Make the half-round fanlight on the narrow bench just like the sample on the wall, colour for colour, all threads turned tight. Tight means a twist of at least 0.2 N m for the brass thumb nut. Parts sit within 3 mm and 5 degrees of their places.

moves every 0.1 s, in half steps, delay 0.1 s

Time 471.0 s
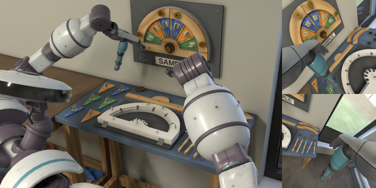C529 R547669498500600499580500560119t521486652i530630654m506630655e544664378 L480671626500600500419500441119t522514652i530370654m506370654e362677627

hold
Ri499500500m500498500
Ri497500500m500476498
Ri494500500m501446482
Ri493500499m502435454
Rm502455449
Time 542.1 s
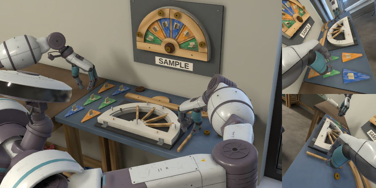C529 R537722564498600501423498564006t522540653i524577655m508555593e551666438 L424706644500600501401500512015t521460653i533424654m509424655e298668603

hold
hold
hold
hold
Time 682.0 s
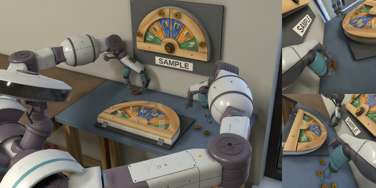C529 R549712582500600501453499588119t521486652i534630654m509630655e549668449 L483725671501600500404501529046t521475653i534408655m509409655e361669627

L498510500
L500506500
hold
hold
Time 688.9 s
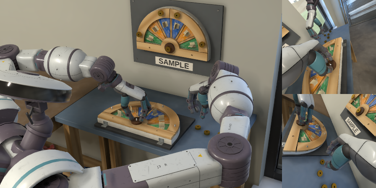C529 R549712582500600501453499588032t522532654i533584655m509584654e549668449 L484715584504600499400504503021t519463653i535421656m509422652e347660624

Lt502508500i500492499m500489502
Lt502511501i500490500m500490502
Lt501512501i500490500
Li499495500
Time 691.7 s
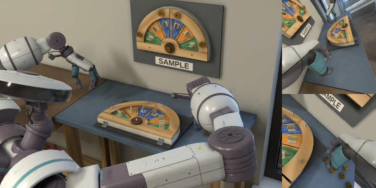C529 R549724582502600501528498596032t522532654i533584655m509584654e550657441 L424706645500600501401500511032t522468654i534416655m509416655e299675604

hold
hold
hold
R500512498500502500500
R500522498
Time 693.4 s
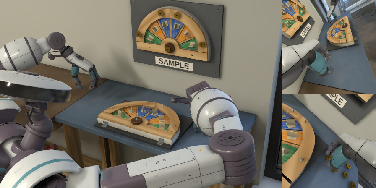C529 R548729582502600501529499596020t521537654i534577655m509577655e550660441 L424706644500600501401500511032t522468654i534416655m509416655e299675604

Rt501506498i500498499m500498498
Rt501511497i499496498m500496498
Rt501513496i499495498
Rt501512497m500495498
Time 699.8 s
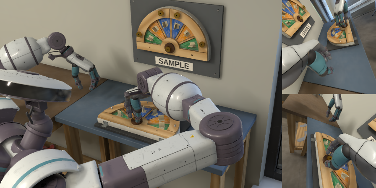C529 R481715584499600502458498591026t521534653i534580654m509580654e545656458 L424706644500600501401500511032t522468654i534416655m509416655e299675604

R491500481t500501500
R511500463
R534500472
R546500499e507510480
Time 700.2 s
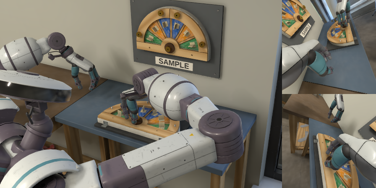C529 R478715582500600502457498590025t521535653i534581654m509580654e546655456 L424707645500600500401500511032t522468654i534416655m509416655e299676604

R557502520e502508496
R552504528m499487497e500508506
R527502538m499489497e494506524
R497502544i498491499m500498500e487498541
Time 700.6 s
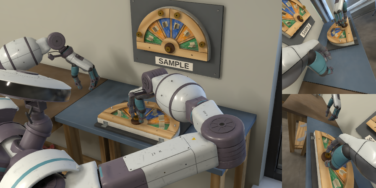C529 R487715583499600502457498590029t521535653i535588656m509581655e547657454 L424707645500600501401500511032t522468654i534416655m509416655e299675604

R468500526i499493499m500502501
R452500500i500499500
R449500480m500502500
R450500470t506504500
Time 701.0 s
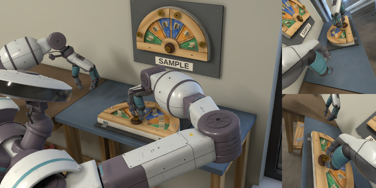C529 R484715588500600502458498591027t516532653i534579655m509580655e545656460 L425707645500600501401500511032t522468654i534416655m509416655e299675605

R473500462t509509499i500501500e506488476
R503500458t505508499e513496457
R534500474t501502500e513504461
R548500500t499499500e507514482
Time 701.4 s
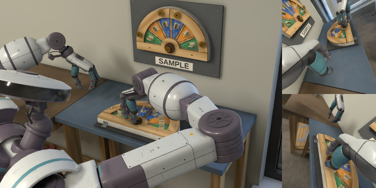C529 R479715581500600502457498590024t523536653i534581655m509581654e546654456 L424707645500600501401500511032t522468654i534416655m509416655e299675604

R559502518m500494498e504516494
R552504526m499489497e499512508
R527502538m499490497e492502527
R497502544i498490498m500498499
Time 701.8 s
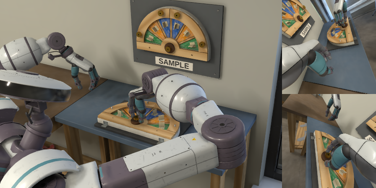C529 R487715583499600502457498590030t522535653i535589656m509582654e547657454 L424707645500600501401500511032t522468654i534416655m509416655e299675604

R468502526i499492498m500501500
R452500500i500499500m500502501
R449498480
R450500470e498482496
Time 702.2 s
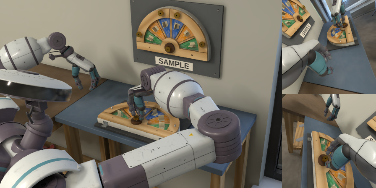C529 R484715588499600502458498591028t516531653i534579654m509580654e545656460 L425707645500600501401500511032t522468654i534416655m509416655e299675604

R473500462t508509499i500501500e506484474
R503500458t504508499
R536498475t500502500
R550502498t499499500
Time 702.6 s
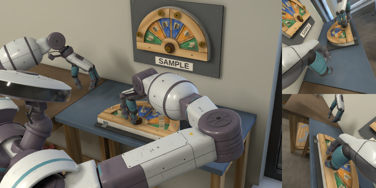C529 R478715581500600502457498590024t523536653i534580654m509581654e546654456 L424706645500600501401500511032t522468654i534416655m509416655e299675604

R557502518
R552504528m499488497e500508506
R527502538m500490497
R497502544i498491498m500498499
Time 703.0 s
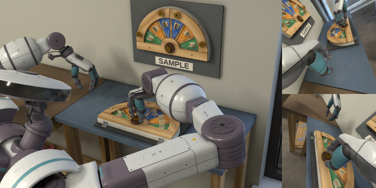C529 R486715582499600502457498590030t522535653i535587656m509584655e547657454 L424706645500600501401500511032t522468654i534416655m509416655e299675604

R468502526i498493498m500501500
R454500501i500499500m500502501
R449498480e498482498
R448500474t505504500e498480496
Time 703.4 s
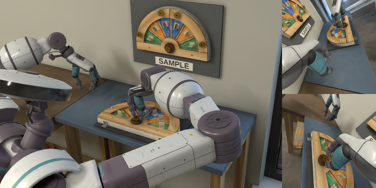C529 R484715588499600502458498591028t516532653i533579654m509580654e545656460 L425707645500600501401500511032t522468654i534416655m509416655e299675604

R463500483t508509500i500501500
Rt505509499
Rt501502500
R502500500t499499500
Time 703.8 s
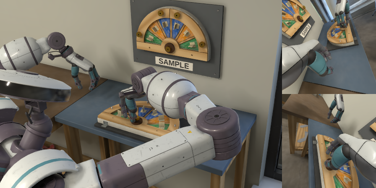C529 R477715584500600502457498590024t522536653i534581654m509580655e544653460 L424706644500600501401500511032t522468654i534416655m509416655e299675604

hold
hold
hold
hold
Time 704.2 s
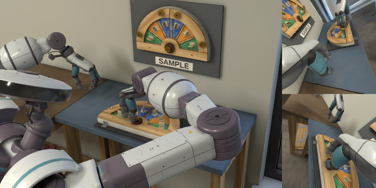C529 R477715584499600502457498590025t522535653i534581654m509580655e544653460 L424706644500600501401500511032t522468654i534416655m509416655e299675604

R500500500
hold
hold
R508498476
R521500459
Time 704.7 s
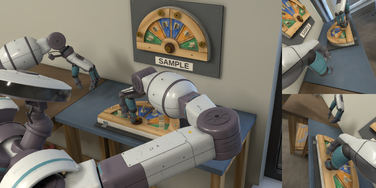C529 R477715584499600502457498590025t522535653i534581654m509580655e544653460 L424706644500600501401500511032t522468654i534416655m509416655e299675604

R538500471
R548500500e507508480
R557504520e502506496
R552504528m498487496
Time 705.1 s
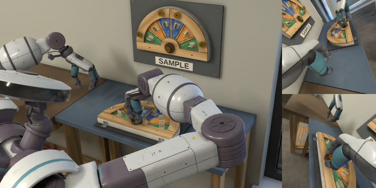C529 R484714581499600503457497590030t522535653i534582654m510590657e547655453 L424706644500600501401500511032t522468654i534416655m509416655e299675604

R527502538i499495499m499489496
R497504542i498490499m500498499
R466502526i498492499m500502501
R452500500i500499500e493484514
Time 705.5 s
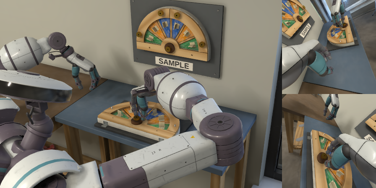C529 R487715588499600502457498590024t522535653i534580655m509578653e546657458 L425706644500600501401500511032t522468654i534416655m509416655e299675604

R449498482e496480502
R450498470t506504500i501502500e498484496
R473500462t508509499i500501500e506488476
R505500456t504507499
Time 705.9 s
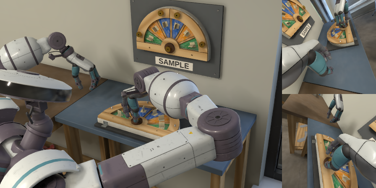C529 R478714584500600502457498590027t521533654i534580654m509580654e545654459 L424706644500600501401500511032t522468654i534416655m509416655e299675604

R536500475t500502500
R550500500t499499500
R557502520m500493498
R552504528t499499500m499488496e499510508
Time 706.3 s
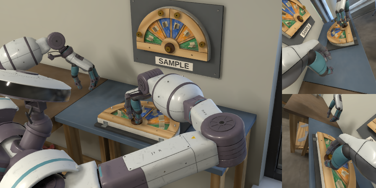C529 R484714581499600502457497590030t522536653i534581655m509590657e546655454 L424706644500600501401500511032t522468654i534416655m509416655e299675604

R527504538m500490497e492500527
R499504542i498491498m500498499
R468502524i499493499m500501501
R452500500i500499500m500502501
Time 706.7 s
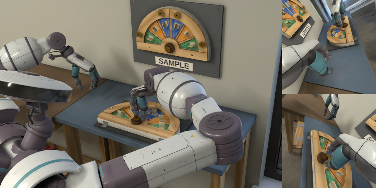C529 R487715588499600502457498590024t521535653i534580654m509579653e545656458 L425706644500600501401500511032t522468654i534416655m509416655e299676605

R449498482m500502501
R450500472t505504500i500502500e498484496
R473500462t508509499i500501500e506486474
R505500456t504508499e513494455
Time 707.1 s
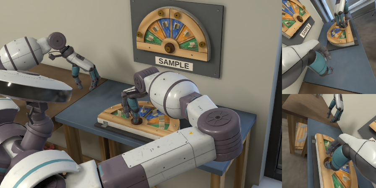C529 R478715584499600502457498590028t520533654i534580654m509581655e545654459 L424706644500600501401500511032t522468654i534416655m509416655e299675604

R536500473t501502500e513506461
R550500500t499499500e507512482
R557502520m499493498e504514494
R552504528m499488496e502518506
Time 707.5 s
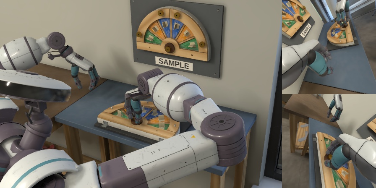C529 R484714581499600502457497590030t522536653i534581655m510590657e546654454 L424706644500600501401500511032t522468654i534416655m509416655e299675604

R527502538m499489496e494506524
R499504542i498491498m500497499e487498541
R468502526i498493499m500501501
R452498500i500499500
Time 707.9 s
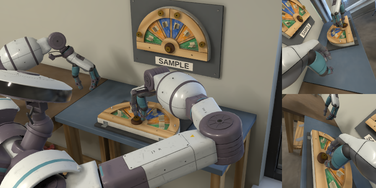C529 R487715588499600502457498590024t522535653i534580654m509578653e545656458 L425706644500600501401500511032t522468654i534416655m509416655e299675605

R449500480m500502501
R450500472t505504500
R473500462t507509499i500501500e506490476
R505500456e513494455
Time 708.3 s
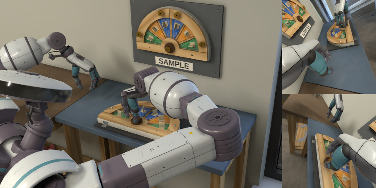C529 R478715584499600502457498590027t521533653i534580654m509581655e545654459 L424706644500600501401500511032t522468654i534416655m509416655e299675604

R536500475t500501500e513504461
R550502500e507512482
R559502520m499493498e504514494
R554504524m499488496e502514502
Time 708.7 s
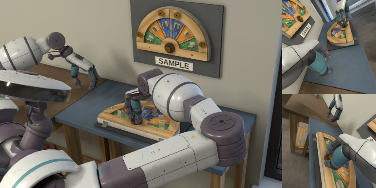C529 R484714581499600502457497590030t522535653i534581655m510590657e546654454 L424706644500600501401500511032t522468654i534416655m509416655e299675604

R537504515m499489497
Ri498490499m500498500
Ri498488498m500502501
R504502496i498487498
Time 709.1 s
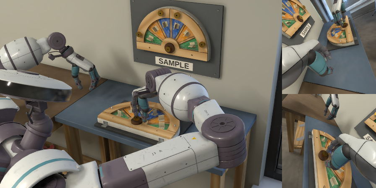C529 R490714584499600502457497590028t522535653i535589656m509578654e547656454 L424706644500600501401500511032t522468654i534416655m509416655e299675604

Ri498485497
Ri498485497
Ri499484496
Ri499483496
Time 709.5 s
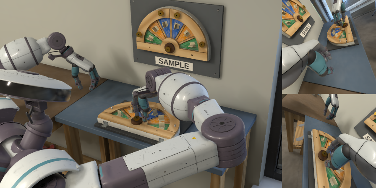C529 R490714584499600502458497591028t522535653i533587656m509581654e547656454 L424707645500600501401500511032t522468654i534416655m509416655e299675604

hold
Ri499483495
Ri499483495
R496504500i499482495
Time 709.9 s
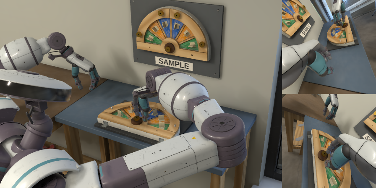C529 R490714584499600503458497591027t522535653i533584655m509581654e547655454 L424707645500600501401500511032t522468654i534416655m509416655e299675604

R485504519
R472506530
R457504515e488490533
R448502494i500498499e493482512
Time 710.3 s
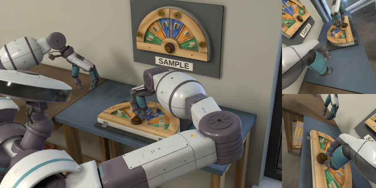C529 R487715588499600502458498591019t522535653i532568651m509581654e545656458 L425706644500600501401500511032t522468654i534416655m509416655e299675604

R447498478i500503501
R452500468t507504500i501505502
R479500458t508509499i501510503
R511500459t503505499i501510503e513498457
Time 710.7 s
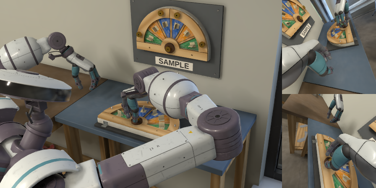C529 R478715583500600502457498590022t521533654i533572652m509581654e544653459 L424706644500600501401500511032t522468654i534416655m509416655e299675604

R540500479t500501500e510504467
R550502506e507512484
R559502522t499499500m499492498e504516496
R548506530m499488497e499514512
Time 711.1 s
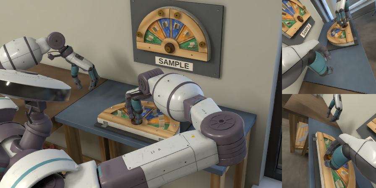C529 R484714581499600503457497590030t522536653i534582655m510589657e546653453 L424706644500600501401500511032t522468654i534416655m509416655e299675604

R523504540m499490497e492506531
R491508541i498492498m500498499e487498541
R464504521i498494498m500502500
R450498496i500499500
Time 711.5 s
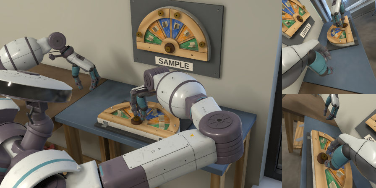C529 R487715588499600502457498590024t522535653i534580654m509578654e545655458 L425706644500600501401500511032t522468654i534416655m509416655e299675604

R447498478
R452500468t506505500i501501501
R479500460t508509500i500501500e508492471
R513500459e513494455
